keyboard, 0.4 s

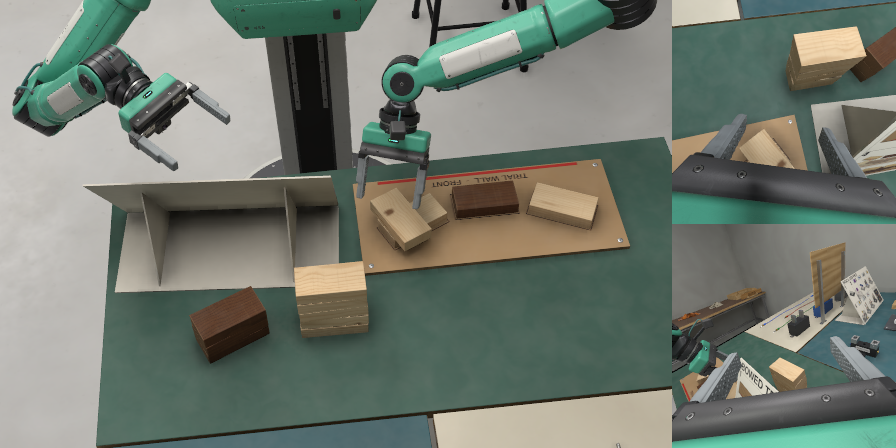R -282 1146 1076, 76 15 -63, -64 4 -77, 110. L 22 1333 1099, -15 84 -52, -96 0 28, 90. Base. Camera 1516, -4 79 61, 100 5 0

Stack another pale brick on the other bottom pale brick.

L> a7 r17 s32 k1 e16
